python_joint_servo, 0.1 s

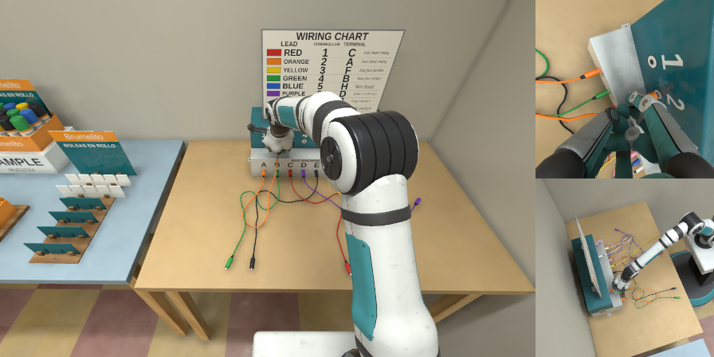R joints -14 34 83 -9 40 92, 752 150 969, 41 0 -91, 28 -95 13, 16, tips 0 24 106, 14 -5 149, 6 11 148, 4 -10 126, 23 9 79. Torso joints 608. Base. Head 0 45. Camera 24 188 1557, 71 0 -71, 0 -100 0
arm.servo_j([-0.249, 0.587, 1.453, -0.161, 0.698, 1.612])
arm.gripper.move(0.016)
arm.move_thumb(0.000, 0.024, 0.106)
arm.move_index(0.014, -0.005, 0.149)
arm.move_middle(0.006, 0.011, 0.148)
arm.move_ring(0.004, -0.010, 0.126)
arm.move_little(0.023, 0.009, 0.079)
torso.move(0.608)
base.move(0.000, 0.000, 0.000)
head.move(0.001, 0.785)

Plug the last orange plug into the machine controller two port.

arm.servo_j([-0.249, 0.587, 1.454, -0.162, 0.699, 1.613])
arm.gripper.move(0.020)
arm.move_thumb(0.000, 0.028, 0.100)
arm.move_index(0.006, 0.000, 0.146)
arm.move_middle(0.004, 0.003, 0.146)
arm.move_ring(0.012, -0.017, 0.114)
arm.move_little(0.020, 0.007, 0.092)
